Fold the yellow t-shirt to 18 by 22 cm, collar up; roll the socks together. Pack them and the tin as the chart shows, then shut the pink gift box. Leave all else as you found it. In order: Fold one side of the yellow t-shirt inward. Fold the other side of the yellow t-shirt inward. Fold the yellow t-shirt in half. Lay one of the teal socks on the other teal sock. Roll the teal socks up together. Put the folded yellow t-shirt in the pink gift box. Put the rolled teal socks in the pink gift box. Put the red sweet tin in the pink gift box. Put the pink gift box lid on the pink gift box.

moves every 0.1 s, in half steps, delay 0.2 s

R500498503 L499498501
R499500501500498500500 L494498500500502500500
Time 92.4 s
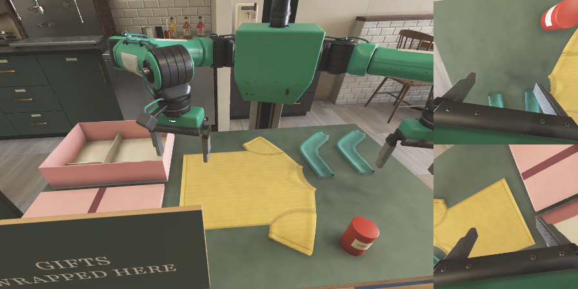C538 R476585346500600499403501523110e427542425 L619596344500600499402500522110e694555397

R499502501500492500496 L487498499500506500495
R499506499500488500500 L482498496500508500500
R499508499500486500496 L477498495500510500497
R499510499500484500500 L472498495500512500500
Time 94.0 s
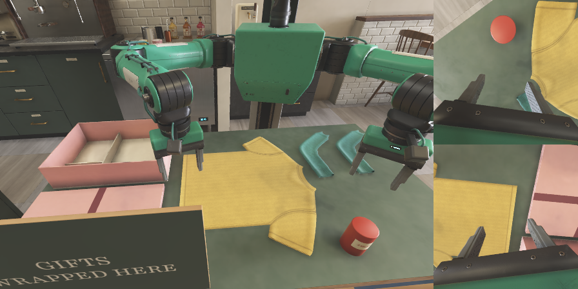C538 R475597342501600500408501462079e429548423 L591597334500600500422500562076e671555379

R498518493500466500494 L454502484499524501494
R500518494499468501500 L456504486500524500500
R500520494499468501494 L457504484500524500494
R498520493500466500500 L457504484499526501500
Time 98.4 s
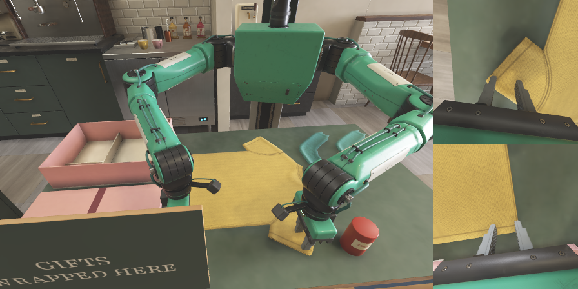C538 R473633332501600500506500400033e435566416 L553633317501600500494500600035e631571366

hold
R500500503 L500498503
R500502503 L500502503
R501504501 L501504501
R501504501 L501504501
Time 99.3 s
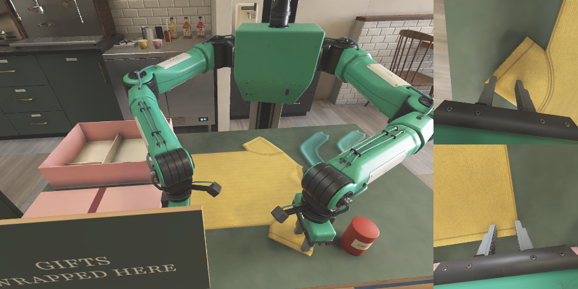C538 R473635332501600500506500400033e435567416 L553635317500600500494500600035e631572366

R501504501500500500497
hold
hold
hold
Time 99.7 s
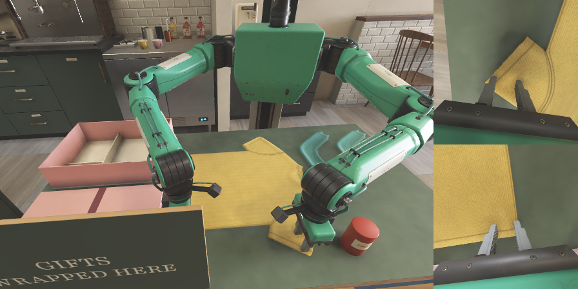C538 R474636332501600500506500400030e435568416 L553635317500600499494501600035e631572366

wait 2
R500502500
hold
R500504500
R500504503499500501494 L500506503500500500492
L500506506
R500504506500500500490 L502504507503500500495
R499504507 L500506508
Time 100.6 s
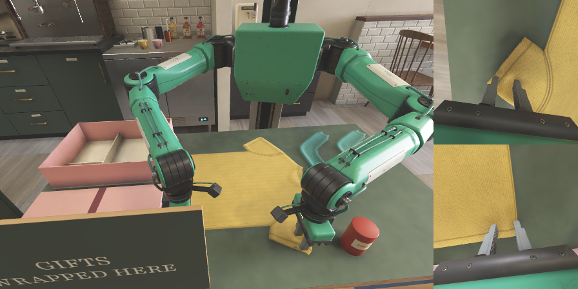C538 R474636332500600500506500400025e435568416 L552635317500600499494501600027e631572366

R500504508500500500494 L502506510500500500494
R499506510 L500506511
R500504508500500500496 L500506511501500499494
R500504508 L500506511
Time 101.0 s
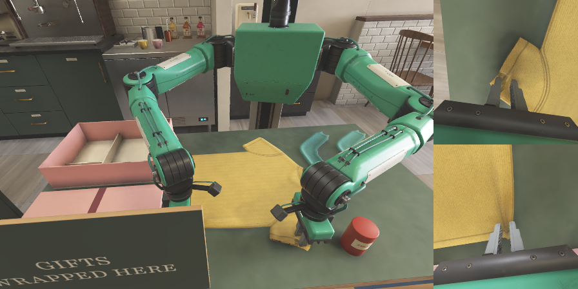C538 R473636333500600500506500400014e435568417 L553635318500600499494501600017e632572367

R500506508500500500496 L502506510501500501496
R499506510 L500506511
R500504508 L500506511501500499500
R499506507
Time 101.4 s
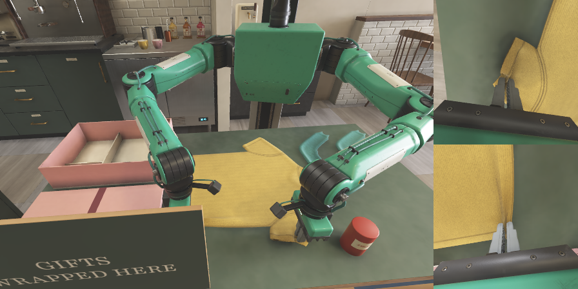C538 R473636334500600499506499400005e434568418 L552635319500600499494501600005e633572367

hold
R500504506
hold
R500506503
hold
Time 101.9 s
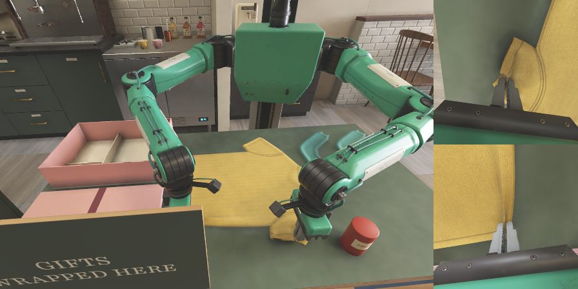C538 R473636335500600499506499400005e433568418 L552635320500600499494501600005e633572367

hold
R500504503
hold
hold
R500506503
hold
R500504503
hold
hold
R500506503
hold
hold
R500504503
hold
hold
R500506503
hold
hold
R500504503
hold
hold
R500506503
hold
hold
R500504503
hold
R500506503
hold
hold
R500504503
hold
R500506503
hold
hold
R500504503
hold
R500506503
hold
hold
R500504503
hold
R500506503
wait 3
R500504503
hold
R500506503
hold
hold
R499502504499500501500 L502494507499500501500
R499496504496500502500 L500480508494500500500
R500492506494500500500 L500470508493500499500
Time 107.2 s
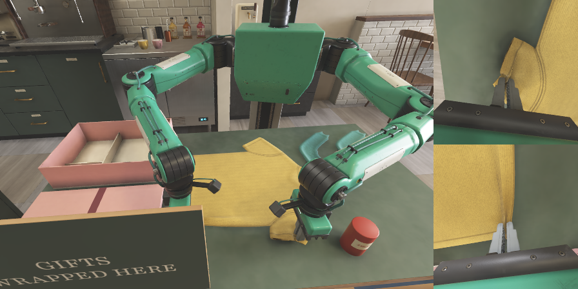C538 R473636335500600499506499400005e433568419 L552635320500600499494501600005e633572367

R500490506494498500500 L500466511492500500500
R502488507493498499500 L500466517492500500500
R502488507493500499500 L501468520492500500500
R500488508494500500500 L499472521492500500500
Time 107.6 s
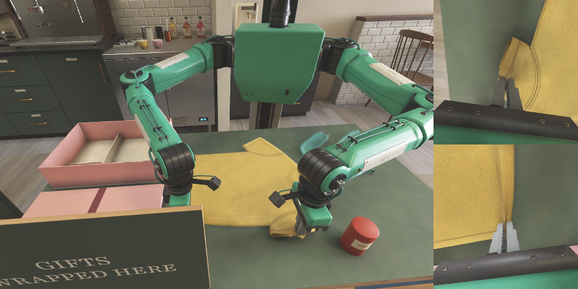C538 R473635336500600496506496400005e431568420 L552630322500600494494506600005e635570367

R500490508494500500500 L499472524492500500500
R500490508493500499500 L498474528491500497500
R500490511493500499500 L499476530491500497500
R500490511494500500500 L501476534492500500500
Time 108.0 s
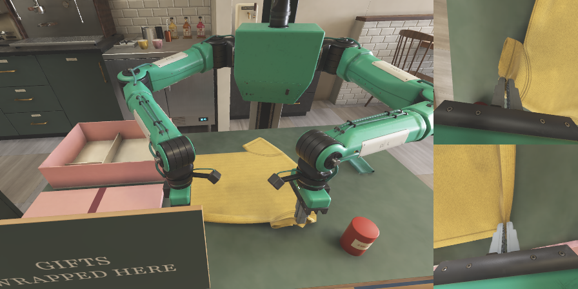C538 R473633337500600491506491401005e427567424 L552623327500599486494514599005e639566367

R500490511494500500500 L500478535492500500500e510484501
R500492511494500500500 L498480537493500499500
R500494514493500499500 L498482540493500499500
R500494514493500499500 L498486542492500500500
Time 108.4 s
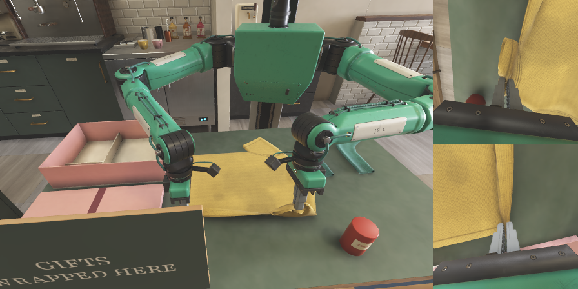C538 R473631339501599486506486401005e424566427 L552618334501598480494520598005e641563367

R500492514494500500500 L498488542492500500500
R500494514494500500500 L500490541493500499500
R500494514493500499500 L500492541491500497500
R500496514493500499500 L497496544490500499500
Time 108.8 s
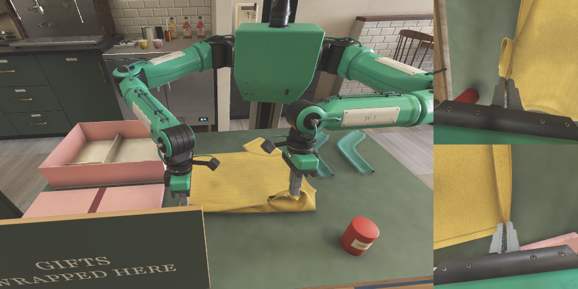C538 R473630342501598481506481402005e422566430 L551616343501597474494526596005e643562367

R499496513494500500500 L497498541492500500500
R500498508 L501498525
hold
hold
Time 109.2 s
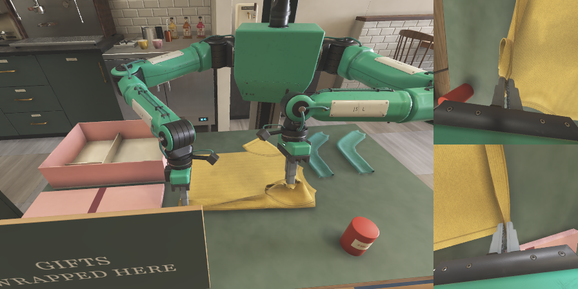C538 R473629345501597476506476403005e419566433 L550615352502594467494533594005e642561367

hold
R501496501
hold
hold
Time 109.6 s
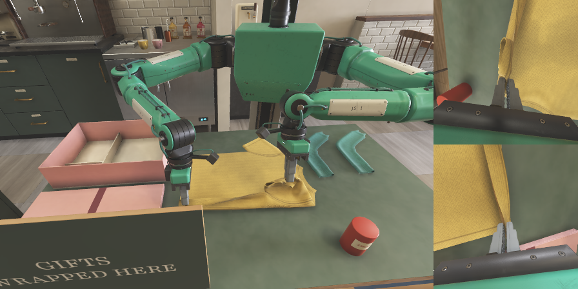C538 R473629345501597477506477403005e419566433 L551615352502595468494533594005e642561367

hold
hold
R502494507496502499500 L499498518494500500500
R502490510493502499500 L498496534490502499500
R500492514493500499500 L497498541490502499500e489496497
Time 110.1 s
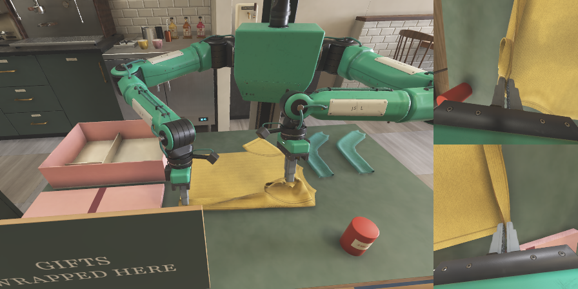C538 R473629345501597475506475403005e418566434 L550615354502594466494534594005e642561367

R500498514494500500500 L498506540492500500495e489496497
R500502511494500500500 L498512537492500500500e489506497
R500502511493500499500 L500514535492500500500e486508498
R500500511493500499500 L500514535490500499500e480510498
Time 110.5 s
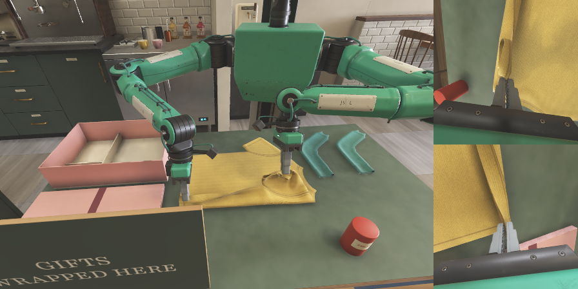C538 R473628347502596471505471404005e417566437 L550616361502592460495540592003e640560367

R500502511494500500500 L499516533491500497500e484514496
R502504510494500500500 L499520530493500499500e480514498
R500508508494500500500 L501522525492500500500
R502504507493500499500 L499522521492500500500
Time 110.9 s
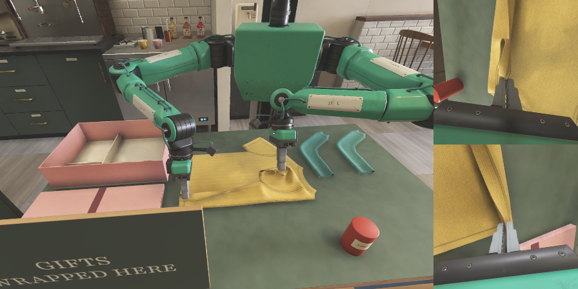C538 R473629349502594467505467406005e414567440 L549620368503589454495546589003e636562366

R502504507493500499500 L501524520492500500500
R500504506494500500500 L500526517490500499500
R502506504494500500500e496502507 L500526514490500499500
R502508504493500499500e497500506 L502528510492500500500
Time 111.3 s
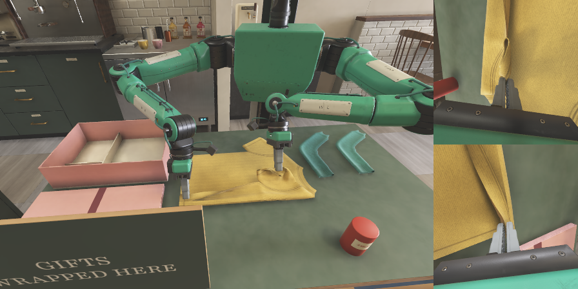C538 R472631351502592462505462408005e413569443 L549626373503585447495553585003e632567366

R502508504494500500500 L503526506492500500500
L502516504
hold
hold
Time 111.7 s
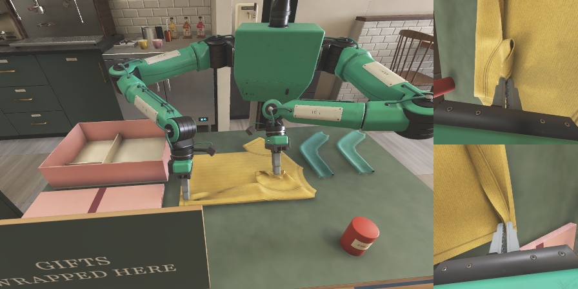C538 R472632351502591458505458409005e412569445 L549631374503582443496557582003e629570366

hold
R502494504500500500509 L503494503500500500510
R502492504500500500520 L502492504500500500521
R500492508 L500492508
R500492514499500501510 L500492514500500500510
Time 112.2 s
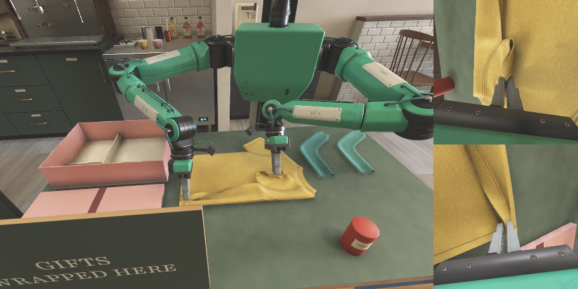C538 R472632351503591458505458409017e412569445 L549631375503582443496557582016e629570366

R500490517 L500492517
R502490518 L501492520
R501490520 L502490521e489488497
R501490523 L501490523e480478498
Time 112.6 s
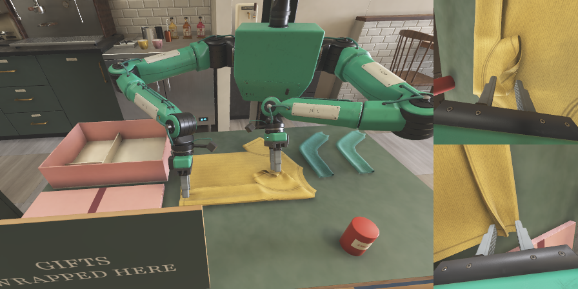C538 R472630354502591458505458410035e411568447 L549629377503582443496557582034e628570366

R499486524 L499486524e482474496
R501484523 L501484523e482476499
R500488514 L502490513e493486499
hold
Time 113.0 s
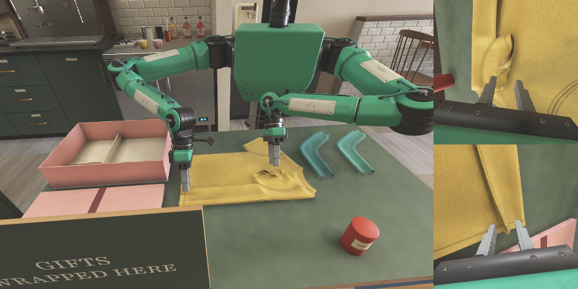C538 R472628359502591458505458410035e409568450 L548627382503582443496557582034e624566365

hold
hold
R502494513504500498500 L500494511504500501500e497488500
R501490525508500500500 L501490523510500501500e497484500
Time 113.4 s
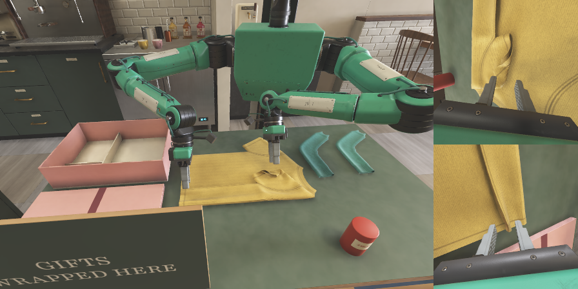C538 R472627360502591458505458410035e408567451 L549627383503582443496557582034e623564365

R500488535511500500500 L499486533516500501500e500488500
R500490544514500502497 L498486540520500502500
R499490551517500502500 L497488547524500501500
R497488555520500502500 L497490552527498501497
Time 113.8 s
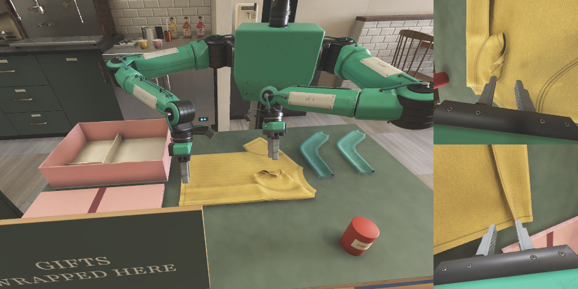C538 R471626366503593464505464407035e408565453 L548624388502587451495549587034e622562365

R497492561521500501500 L496492560528498502500
R498496564521500501500 L496496565528500502500
R498498564520500502500 L495502567526500502500
R497500561518500501500 L496504565523500502500
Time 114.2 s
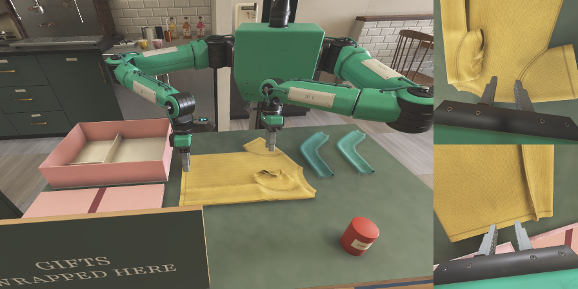C538 R471624378502598478505478403032e406564456 L547623401502595470494530595031e622564365

R497504561516500501500e493492519 L498508564523500502500
R497508558514500502500 L498512564521500501500
R499508551513500501500 L497512561518500501500
R498510545511500500500 L497512552516500501500
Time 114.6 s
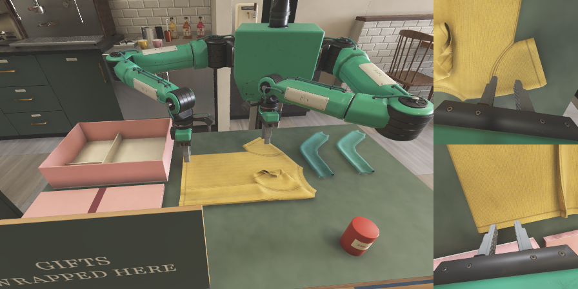C538 R470625392501600491506491401032e404562461 L546624415501599487494513599031e619571366

R501510537510500501500 L498514542513500501500
R501506528507500501500 L499510533510500501500
R502502516 L502506518
L502500507
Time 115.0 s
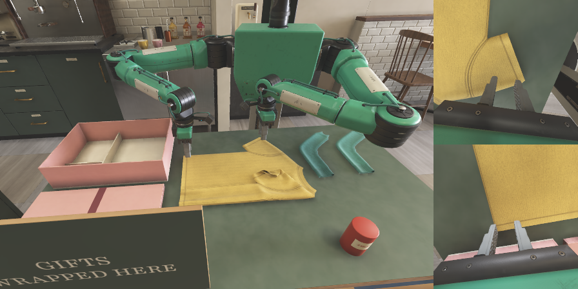C538 R469628401500600499506499400032e403563466 L545628426500600499494501600031e615578367

hold
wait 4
R503498500
hold
hold
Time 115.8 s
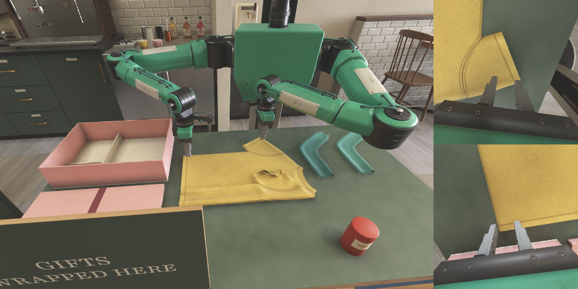C538 R469628402500600499506499400032e403563466 L545628427500600499494501600031e614579367

hold
R500512500 L504512504
R499526499503500500500 L507526507501500501500
R500532497 L507530507
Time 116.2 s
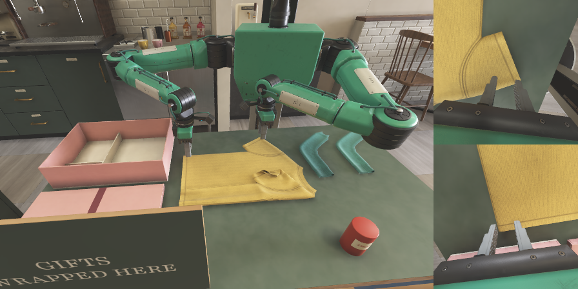C538 R469629402500600499506499400032e403563466 L545629427500600499494501600031e615580367

R500528497 L507526507
R499516499 L504514507
L502504504
R501498501499500501497
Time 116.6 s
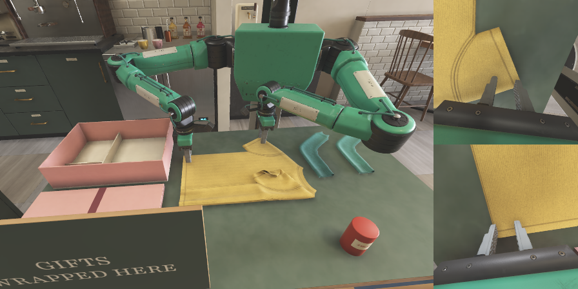C538 R469635401500600501506501400032e403566465 L546634428500600500494500600031e616583368

hold
hold
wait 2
R503500503 L501502501
R503504503500500500503 L501504501
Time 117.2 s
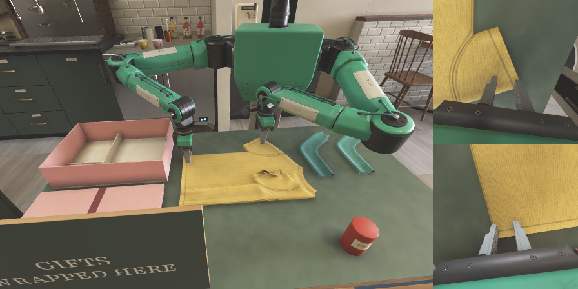C538 R469635401500600500506500400029e403566465 L546635428500600500494500600031e616583368

R501504501 L501504501
R500504500 L503504500
L503504500
R501504501 L501502501
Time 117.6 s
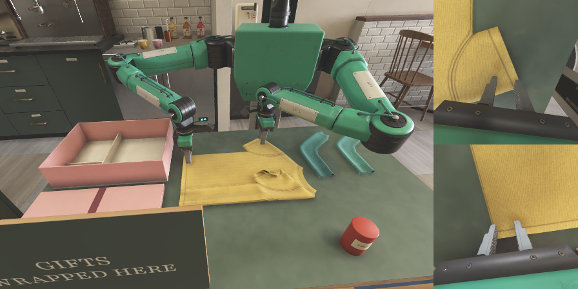C538 R469636401500600500506500400032e403566465 L546636428500600500494500600031e616584368

L501504501
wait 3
L501502501
R501502499500500500492 L501502499500500500492
R501502493 L501502493
R503504491503500500493 L503502491500500500490
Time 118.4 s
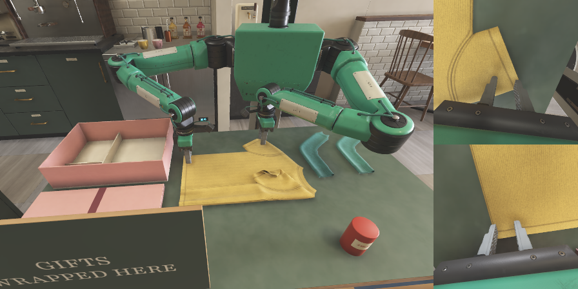C538 R469636401500600500506500400031e403566465 L546636428500600500494500600031e616584368

R503502491 L503504491
R503504494500500500494 L501504493500500500496
R503504494 L501502493
R503502494500500500497 L501502493500500500495
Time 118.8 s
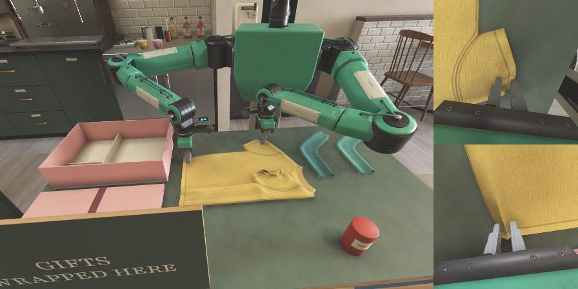C538 R469636399500600500506500400011e404566463 L546636427500600500494500600013e618584368

R501504493 L503504491
R501504496500500500495 L503504494500500500495
hold
hold
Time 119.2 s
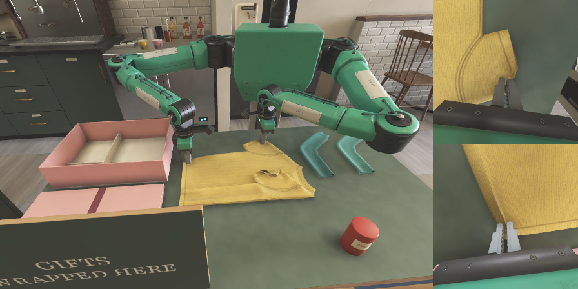C538 R469636398500600500506500400004e404566462 L546636425500600500495500600002e619583368

R501502501
hold
R501504501
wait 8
R501500501504498501500 L501490499503498500500
R501496499507498501500 L501476496506498500500
R501492499507500501500 L503470494507500501500
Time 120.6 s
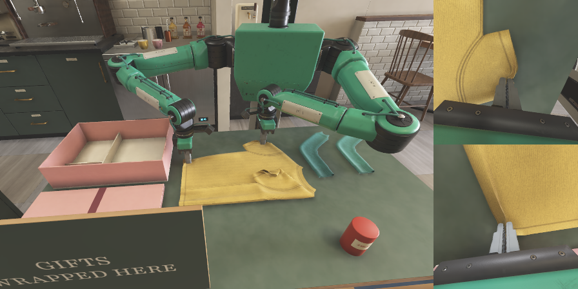C538 R469636398500600501506501400004e404566462 L546635425500600501494499600002e619583368

R501490499506500500500 L501468493507500501500
R503488500506500500500 L503470489508500500500
R503488497507500501500 L502470486508500500500
R503490494506500503500 L504470484507500501500
